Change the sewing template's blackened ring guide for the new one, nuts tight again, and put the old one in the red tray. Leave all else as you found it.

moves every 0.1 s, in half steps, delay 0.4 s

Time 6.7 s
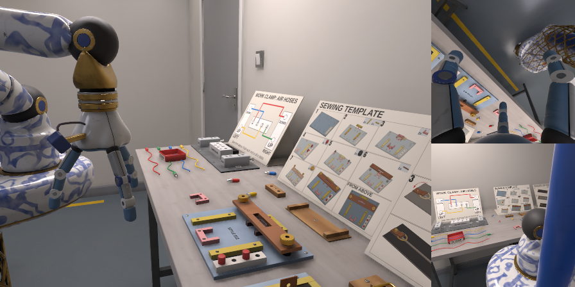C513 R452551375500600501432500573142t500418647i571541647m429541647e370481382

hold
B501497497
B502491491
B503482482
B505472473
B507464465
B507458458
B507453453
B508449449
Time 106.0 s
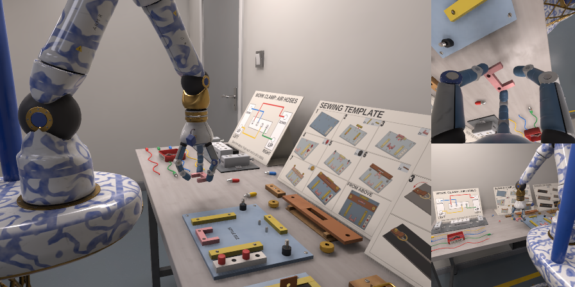C513 R486567454501600500419501558055t500462647i525515645m467521647e450445414

R581508398498510499500m505491498
R579514404498508499500
R561532426498508499500
R540552453
R521550478
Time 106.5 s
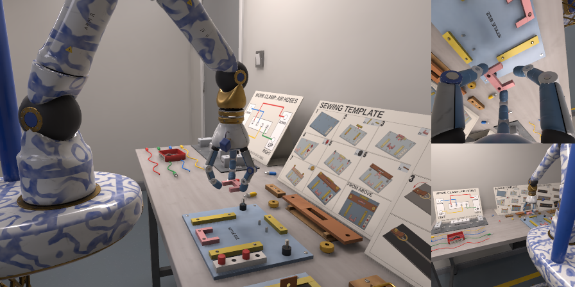C513 R506565430499600501423499564055t500462647i525514645m467521647e454446402

R505538494
R500520500
hold
hold
hold
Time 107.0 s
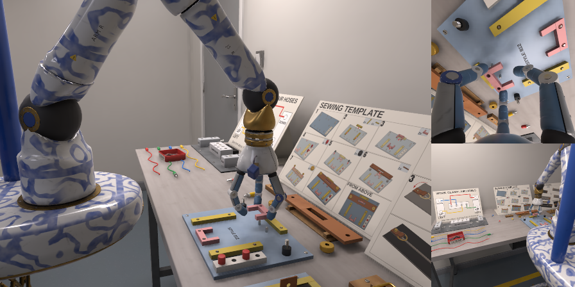C513 R520575413499600501427499568055t500462647i525514645m466520647e465454394

hold
R498502499
R497506498500498500500
R497508498
R498510499500498500500
R500510500500498500500
R500508500
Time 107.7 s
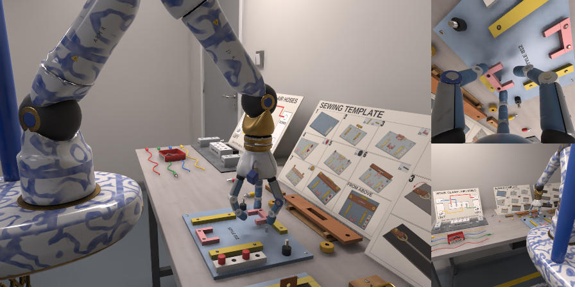C513 R520577413500600500426500568055t500462647i525514645m466520647e467455394

R500508500
R500510500
R500510500
R500510500
R500510500
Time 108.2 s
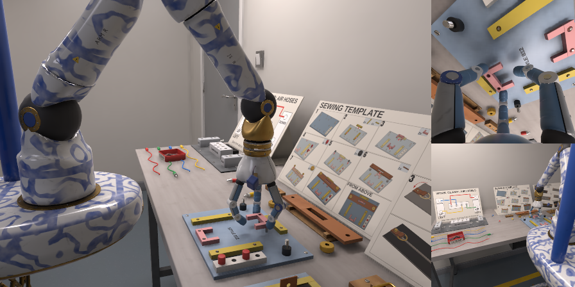C513 R519580413500600500425500567055t500462647i525514645m466520647e468457394

R500508500
R500508500
R500510500
R500508500
R500500500
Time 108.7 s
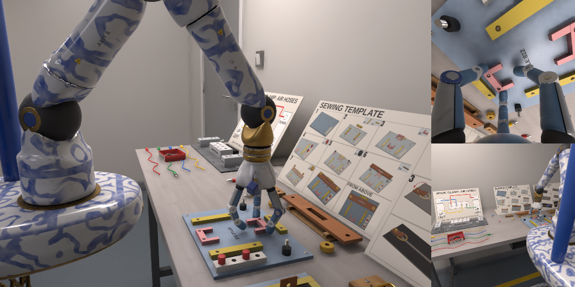C513 R519583413500600500425500567055t500462647i525514645m466520647e470458394

hold
hold
hold
hold
hold
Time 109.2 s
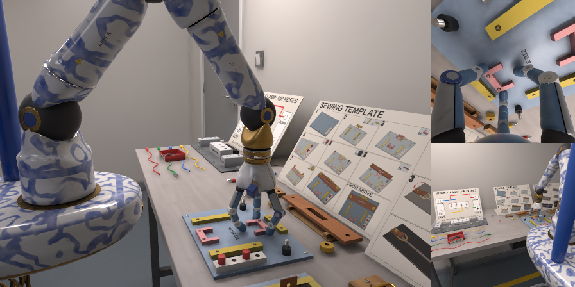C513 R520584413500600500425500567055t500462647i525514645m466520646e471459394

Rt500504499m504494499
R500500497500498500500t500501500m501498500
Rt500499500i501500500m499500500
R500500500t500499500i502501500m499501500
R500500500500502500500t500498500m499501500
Rt500497500i503502500m498501500
Rt500494500i508505501m494503500
Ri511507501m492503500
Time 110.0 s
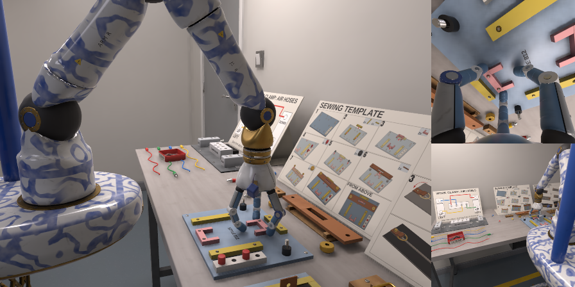C513 R519584413500600500425500566057t500461647i525514645m465521647e471459394

Ri510506501m492503500
Ri507504501m494503500
Rm497501500
Rm501500500
Rm502499500
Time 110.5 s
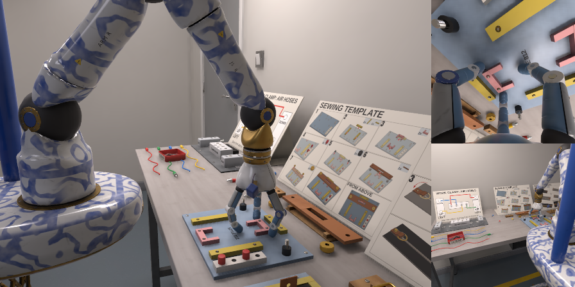C513 R519584413500600500425500567073t500455647i535520646m459524647e470459394

hold
Rm502499500
R500498500
R500486500
R502472501
R514458508500512500500m502499500
R532452514500526500500t500497500i503502500m501500500
R562468524500552500500t500495500i505503500m498501500
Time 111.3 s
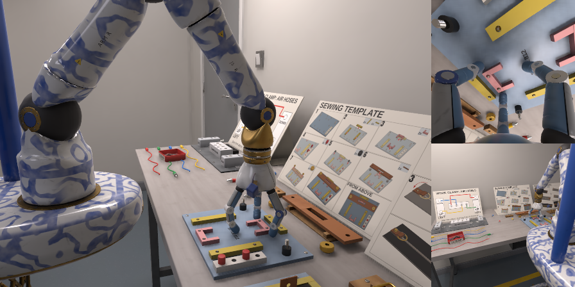C513 R519583413500600500425500567078t500454647i539523647m458524647e470459394

R590490533500576500500t500495500
R601502538499584502500
R600504537500584500500
R586502532500574497500
R568502526500558497500
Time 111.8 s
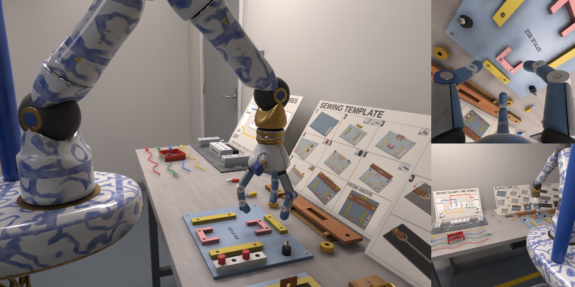C513 R529574417500600500448500585082t500451647i542525647m458524647e469457396

R547502518500540497500
R530502510498526499500
R514500505
R504500501
R501500498501500498500
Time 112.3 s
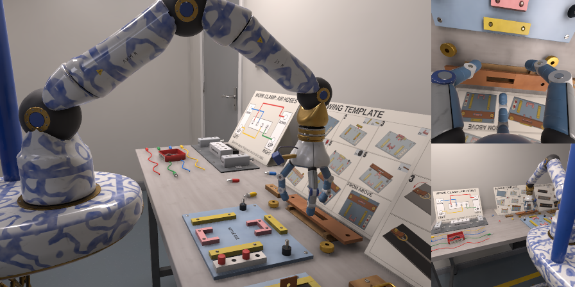C513 R552574425499600500512500599086t500449647i544525647m456525647e483471407

hold
hold
hold
R500510500
R502522501500502500500
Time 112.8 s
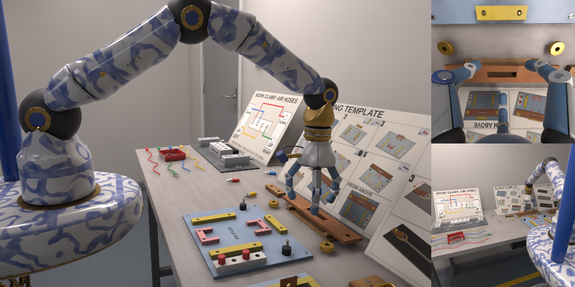C513 R555575426500600500520500598086t500449647i544525647m456525647e485475409

R502530501
R502530501
R500524500
R500520500t500503500i498499500m503499500
R500512500t500508500i493496500m507496500
Rt500512500i490494500m511494500
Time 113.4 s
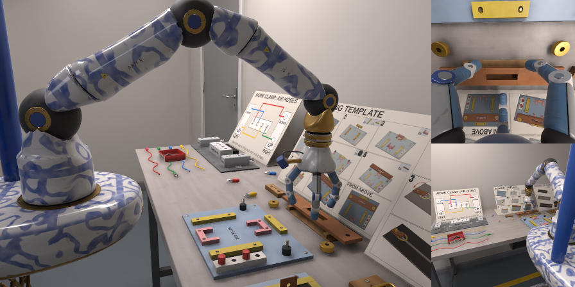C513 R555579426499600500521500598086t500449647i544525647m456525647e487477409

Rt500512500i490494500m510494500
Rt500512500i490494500m510494500
Rm501500500
Rt500502499i497499499m505497499
R499500502t500504498i494498498m511493497
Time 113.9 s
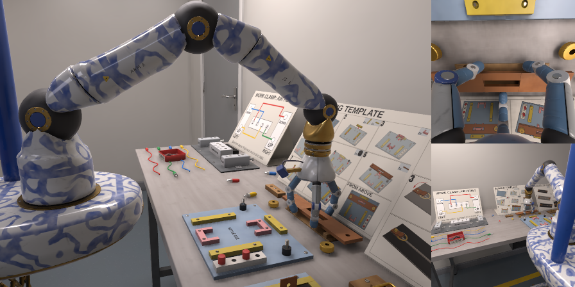C513 R556583426500600500521500598073t500456647i539522647m462522647e488479410

Rt500504498i494498498m513491496
Rt500508498i491498498m515491496
Rm514492496
R500496500m512492497
R500484500i491500498
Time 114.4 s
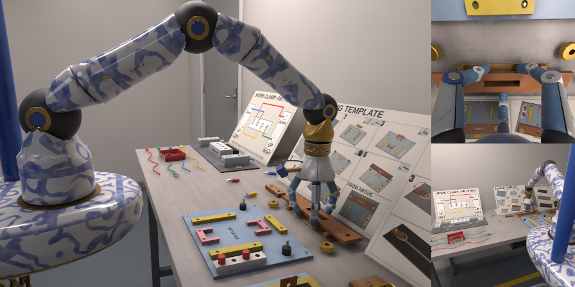C513 R556583426500600500521500598059t500464647i531517646m465520647e488479410

R500470500
R495458496500502500500
R486452495
R467460488i492501499
R446474479
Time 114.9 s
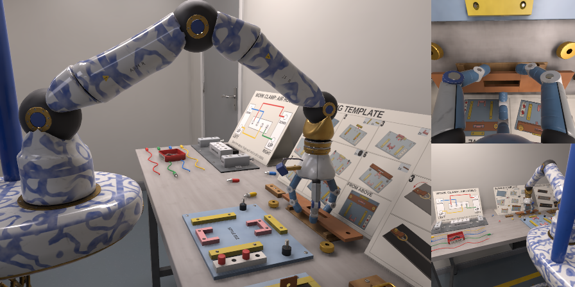C513 R556581426500600500521500598056t500466646i530516646m466520647e488478410

R429488474500498500500
R419496472
R416498469i493496498m514492497
R417498470
R423500472
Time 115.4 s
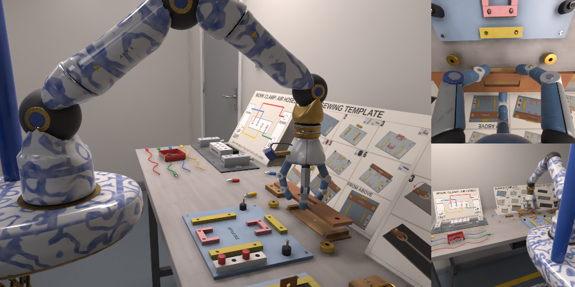C513 R547572423500600500522500598057t500466646i530517646m465520647e481468408

R432502477
R458510486i492500498
R480516493
R494512498499498502500
hold
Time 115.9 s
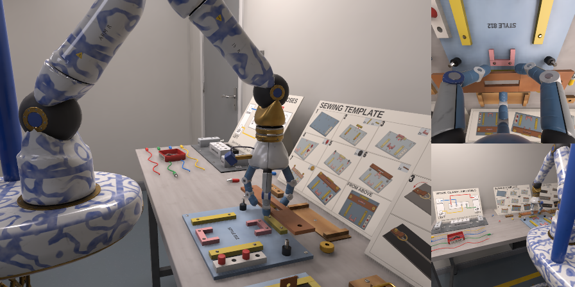C513 R525573415501600500521500598055t500466646i530514646m466520647e467455404

hold
Ri492501498m512491496
hold
hold
R500500500
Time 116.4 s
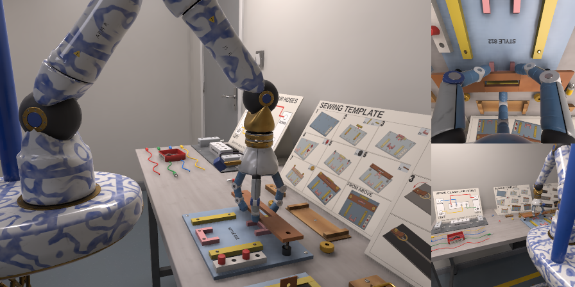C513 R520575414500600500520500598055t500466646i530514646m466520647e466454403

R502504501
R502506501500502500500
R502508501
R500508500i492502498
R500508500
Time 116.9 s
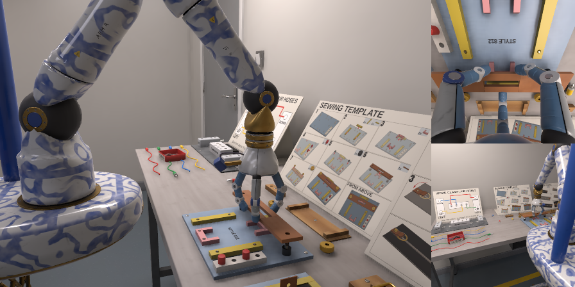C513 R521576414500600500520500598055t500466646i529515646m465519647e466454403

R500508500
R500508500i494497498m515493496
R498510499
R498510499
R500498500
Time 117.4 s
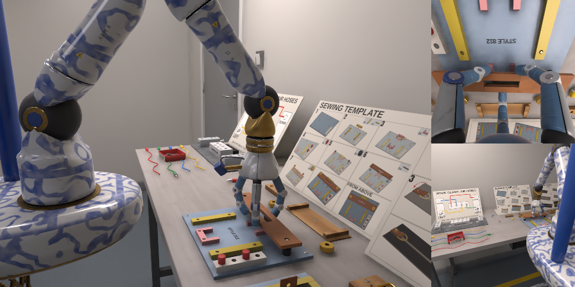C513 R521578414500600500521500598055t500467646i528516645m464519647e468455403

hold
hold
Ri494501499m513491497
hold
hold
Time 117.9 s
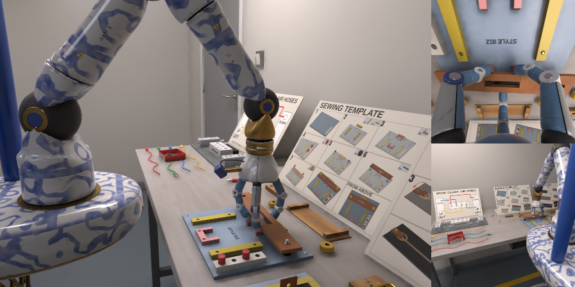C513 R521579414500600500521500598053t500468646i528513645m465520647e468456403

R499498502
R497498500501498498500
R494500501
R494500498500498500500
R496500499i494502499m513491497
R497502500
R502502501
R504500501
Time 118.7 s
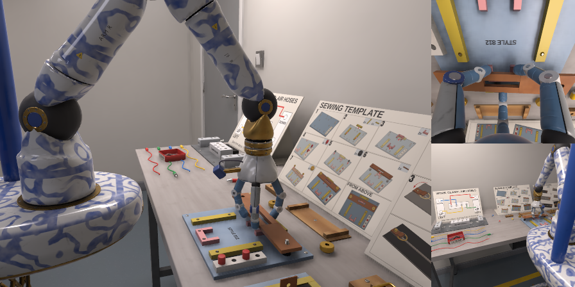C513 R520580414500600500520500598053t500468646i527513645m464520647e468455403

R506498502
R502500501i495499499m515493496
R498500499
R498500499
hold
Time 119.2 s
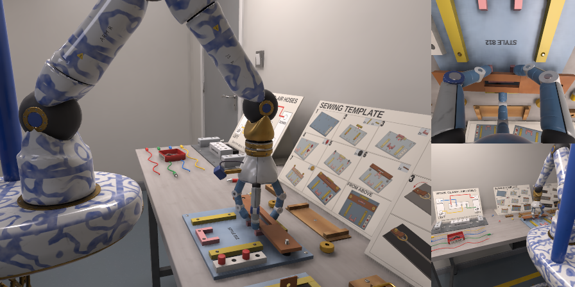C513 R521580414500600500520500598054t500468646i527514645m464520647e469456403

Rm513491497
hold
hold
hold
R502500501
R502502501
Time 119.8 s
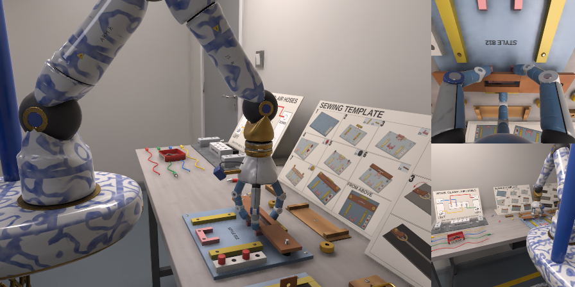C513 R520580414500600500520500598053t500468646i528513645m465520647e469456403

R503502500
R500500500i494501499
R498500499
R497500498
hold
hold
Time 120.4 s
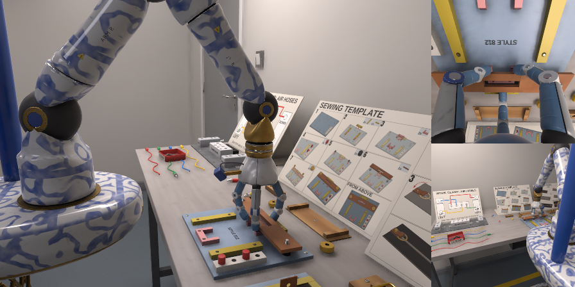C513 R521581414500600500520500598053t500468646i527513645m465520647e469456403

R500500500
hold
Ri494502498m513490496
hold
hold
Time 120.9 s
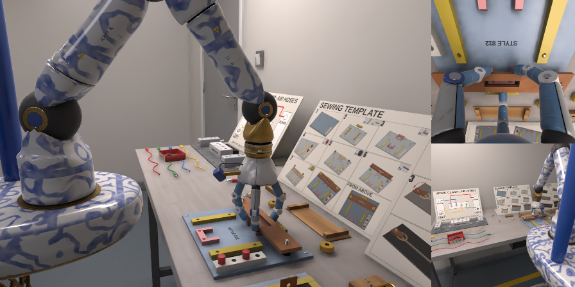C513 R520581414500600500520500598053t500468646i527513645m464520647e469456403

R500502500t500503499i497501499m508494498
Rt500501500i499500500m501499500
Rt500499500i501500500m499500500
Rt500498500i501501500m499501500
Rt500498500i502502500m499501500
Rt500497500i502502500m498501500
Rt500491500i510507501m494504500
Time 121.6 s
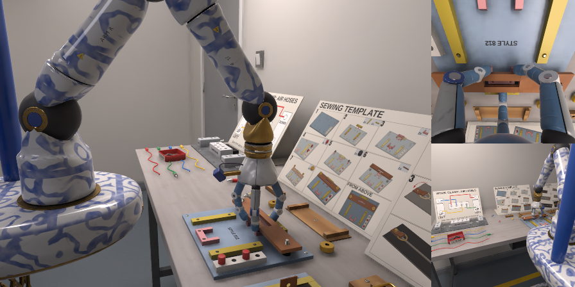C513 R520581414500600500520500598053t500468646i527513645m464520647e469456403

Rt500486500i511508501m491506500
Rt500490501i510508501m490506500
Rm492505500
hold
hold
hold
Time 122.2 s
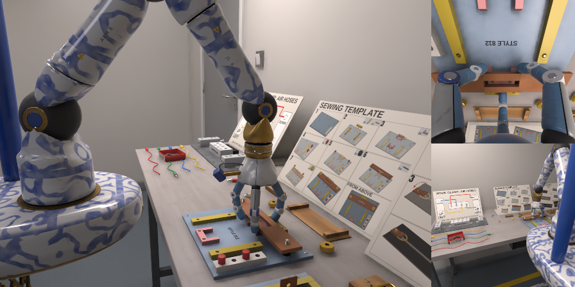C513 R520581414500600500520500598071t500458646i535518646m459523647e469456403

R500484500m499501500
R502466504500498500500t500503500i497499500m501500500
R508460516500476500500t500509500i493496500m507496500
R516464532500448503500t500512500i490494500m510494500
R524480551500422503500t500512500i490494500m510494500
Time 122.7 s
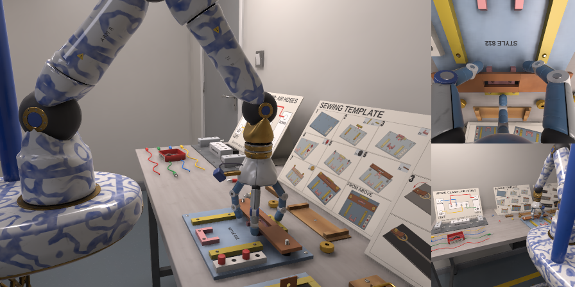C513 R520581414500600500520500598084t500453647i541523646m452528647e469456403

R529496564500404500500t500511500i490494500m510494500
R531502568500396500500t500506500i496498500m510494500
R531504568502394501500t500504500i496498500m510494500
R531504568503394500500t500502499m501499499
R530504567503398500500t500507498i492495498m505497498
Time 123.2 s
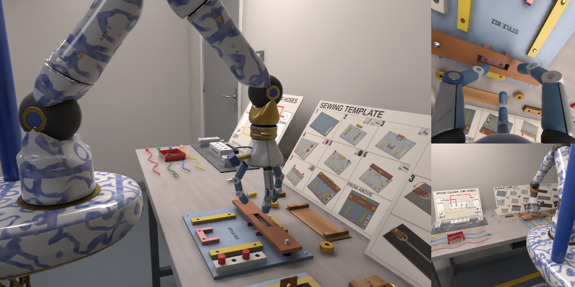C513 R524573423499600500475500597060t500466647i531517646m461522647e467455403

R527502560501406498500t500500499i499499500m504498500
R524502551501418498500t500498501m503498501
R517502538503442500500m503499501
R509502524503464500500t500499501
R504500511501484498500m502499500
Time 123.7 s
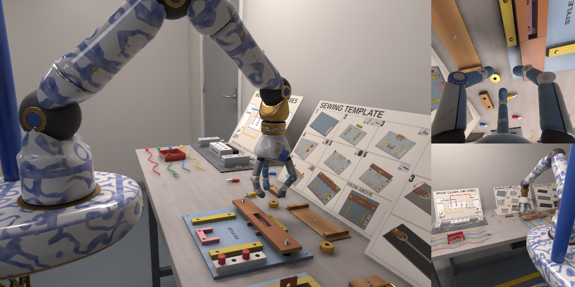C513 R533574441499600500405499532042t500474646i523513646m471517646e477464404

hold
R500500500500500500500
hold
hold
R498514499
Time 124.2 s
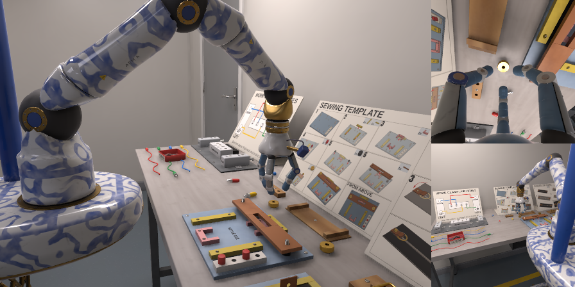C513 R536574449499600500400499493042t500471647i525514646m474515647e482470405

R500530497
R500538497
R500536497
R498532499
R500526500t500503500i498499500m502499500
R500514500t500509500i493496500m507496500
R500504500500498500500t500502500i498500500m502499500
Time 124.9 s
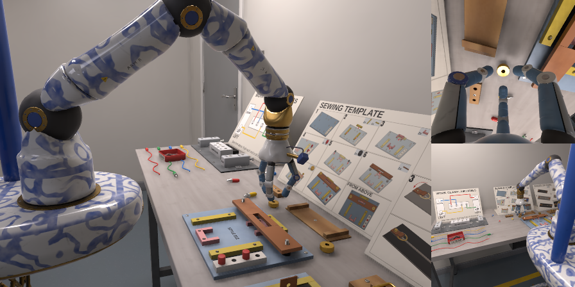C513 R536580448499600500400499493042t500471647i525514646m475515647e484472405

Rt500506498i493496498m508495498
Rt500504500i497499500m503498500
Ri497498500m504498500
Rt500501501i498499501m503499501
Rt500502499i499499499m502499499
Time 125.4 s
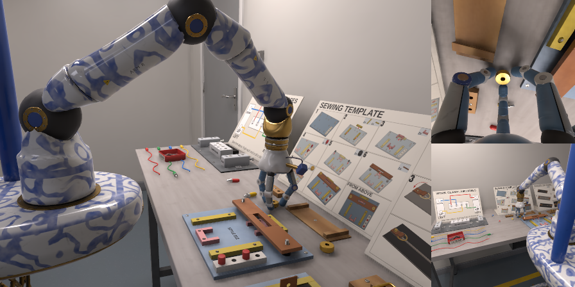C513 R536585448499600500400499493032t500477647i521512646m479512647e486475406

Rt500507496i492495496m508495496
R500498500t500512494i487492493m513492492
R500486500t500513494i485491492m515491492
R498468499t500512495
R495448496500502500500m513492493
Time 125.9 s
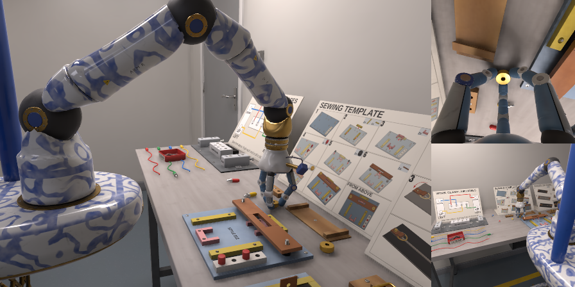C513 R536585448499600500400499492025t500480647i518511646m483510647e486475406

R485434494
R450448483500500500500
R418472469
R416488469
R428498473
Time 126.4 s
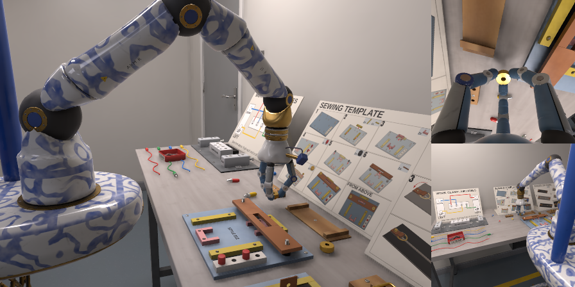C513 R535577448499600500400499493022t500481646i517510645m484509645e483471405

R453510482
R476514492
R492510497
hold
R500500500
